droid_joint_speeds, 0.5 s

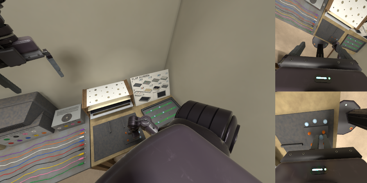R joints -24 2 3 111 -46 -85 -24, 304 -199 61, 0 1 -100, -92 38 1, 14. L joints 148 -6 -134 68 -77 71 147, 512 24 604, 0 0 -100, 0 -100 0, 110. Torso joints 922. Base. Head -43 47. Camera 113 -56 806, 50 -46 -73, -68 -73 0

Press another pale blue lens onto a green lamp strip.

[0.09, -0.36, 1.02, -0.03, -0.62, 0.04, -0.47, 1.00, 0.00, 0.00, 0.00, 0.00, 0.00, 0.00, 0.00, 0.00, 0.000, 0.000, 0.000, 0.000, 0.00, 0.00]
